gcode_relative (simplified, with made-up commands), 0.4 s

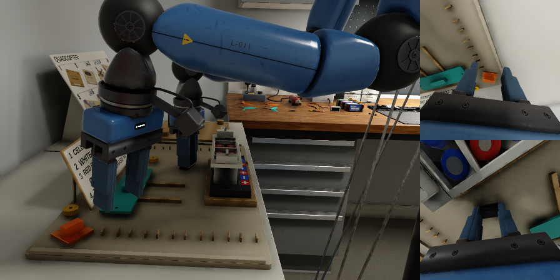R 500 -81 32, 0 1 -100, 35 94 0, 32. L 561 271 108, 15 -9 -98, 51 86 0, 45. Base. Camera 430 685 312, 2 -96 -29, -100 -3 3

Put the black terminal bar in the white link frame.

T1 G91 G1 X-1.6 Y-0.5 Z4.2 A0.0 B0.0 C-0.8 S0.0
